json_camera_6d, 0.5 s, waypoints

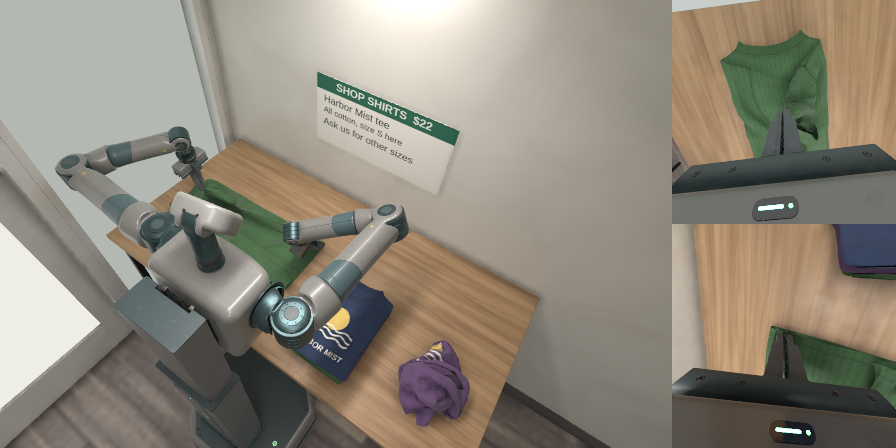R -79 90 1581, 25 23 94, -51 86 -7, 4. L -548 -152 1601, 2 57 82, 57 -68 46, 2. Base. Camera 1319, 4 -63 -78
{"right": {"position": [-0.079, 0.090, 1.581], "rotation": [0.823, 0.460, -0.333, -0.509, 0.858, -0.073], "gripper": 0.004}, "left": {"position": [-0.548, -0.152, 1.601], "rotation": [-0.819, -0.465, 0.337, 0.574, -0.679, 0.457], "gripper": 0.002}, "base": [0.000, 0.000, 0.000]}

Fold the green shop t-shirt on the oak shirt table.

{"right": {"position": [-0.079, 0.090, 1.581], "rotation": [0.823, 0.460, -0.333, -0.509, 0.858, -0.073], "gripper": 0.000}, "left": {"position": [-0.525, -0.205, 1.588], "rotation": [-0.819, -0.469, 0.331, 0.574, -0.677, 0.460], "gripper": 0.005}, "base": [0.000, 0.000, 0.001]}
